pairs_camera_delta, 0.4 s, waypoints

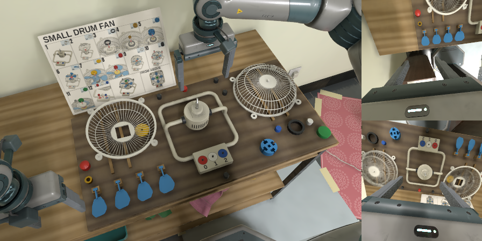R 67 -122 766, 3 51 86, -94 29 -15, 128. L -271 207 582, 5 50 86, 94 -32 13, 88. Base. Camera 849, -2 -51 -86

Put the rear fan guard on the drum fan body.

R: position x=+0 y=+0 z=+0 rotation rx=+0.0 ry=-0.1 rz=+0.0 | L: position x=-18 y=-60 z=+114 rotation rx=+8.0 ry=+8.5 rz=-12.1 grip=-67 | base forward=+0 left=+0 turn_left=+0.0
